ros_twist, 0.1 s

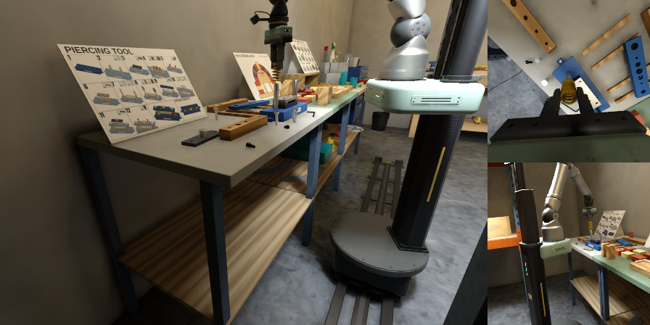R 489 90 1015, 0 0 -100, 58 -82 0, 31. Base. Camera 429 1035 1020, 18 -91 -38, -98 -19 -3

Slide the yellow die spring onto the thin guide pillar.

twist: {linear: {x: 0.003, y: -0.009, z: -0.037}, angular: {x: 0.00, y: 0.00, z: 0.00}}
gripper: {position: 0.025}
cmd_vel: {linear: {x: 0.000, y: 0.000}, angular: {z: 0.00}}
